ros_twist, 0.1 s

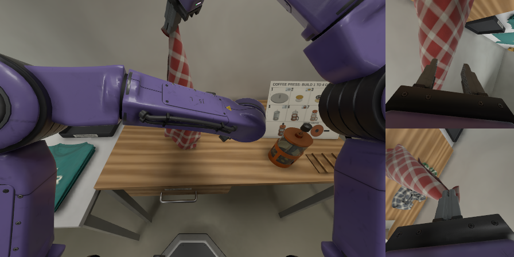R 578 60 1353, 60 37 -71, 38 65 66, 2. L 493 10 1157, 76 57 -31, -61 80 0, 52. Base. Head 0 45. Camera 131 0 1403, 71 0 -71, 0 -100 0

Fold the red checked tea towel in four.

right_twist: {linear: {x: 0.011, y: 0.010, z: 0.005}, angular: {x: 0.34, y: 0.22, z: -0.39}}
right_gripper: {position: 0.001}
left_twist: {linear: {x: 0.000, y: 0.000, z: 0.000}, angular: {x: 0.00, y: 0.00, z: 0.00}}
left_gripper: {position: 0.052}
cmd_vel: {linear: {x: 0.000, y: 0.000}, angular: {z: 0.00}}
head: {pan: 0.00, tilt: 0.00}
